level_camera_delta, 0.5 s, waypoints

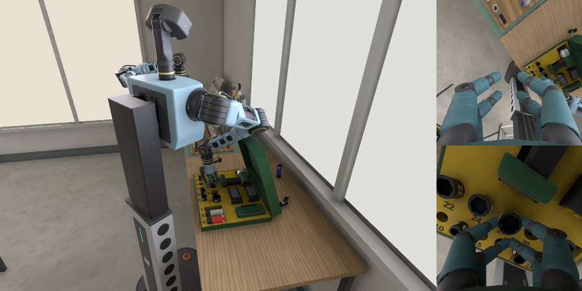R -52 759 1057, 6 100 3, 65 -1 -76, 31, tips 19 -22 131, 19 25 131, -19 5 126, -19 -5 126. L -210 375 1321, 0 100 0, 90 0 -43, 24, tips 19 20 131, 19 -20 131, -19 -20 131, -19 20 131. Base. Camera 812, 0 45 89, 100 1 0

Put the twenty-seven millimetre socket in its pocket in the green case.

R501504500500500500485t500526489i499460478m500483489r500518489 L500500500500500500499i500500500m500500500r500501500 B500500500
